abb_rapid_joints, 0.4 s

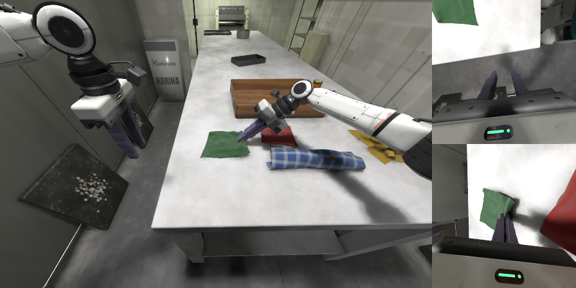R joints 81 35 -83 66 120 -69 22, 580 -102 30, 0 65 -76, 1 -76 -65, 2. L joints 113 49 -97 107 107 -95 -32, 428 220 140, 0 0 -100, -100 0 0, 40. Torso joints 397. Base. Head 0 45. Camera 151 0 429, 71 0 -71, 0 -100 0
T_ROB_R: MoveAbsJ [80.5,35.4,-83.4,66.0,119.6,-68.9,22.1], vmax, fine, tool0;
T_ROB_R: g_MoveTo 2.4;
T_ROB_L: MoveAbsJ [112.8,49.2,-96.9,107.1,107.1,-95.3,-31.9], vmax, fine, tool0;
T_ROB_L: g_MoveTo 40.3;
Set_torso [396.9];
Set_base [0.0,0.0,0.0];
Set_head [-0.1,44.9];

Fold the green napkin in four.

T_ROB_R: MoveAbsJ [79.1,37.0,-82.8,64.6,120.9,-69.7,18.8], vmax, fine, tool0;
T_ROB_R: g_MoveTo 0.0;
T_ROB_L: MoveAbsJ [112.8,49.2,-96.9,107.0,107.1,-95.4,-31.9], vmax, fine, tool0;
Set_head [-0.2,44.9];
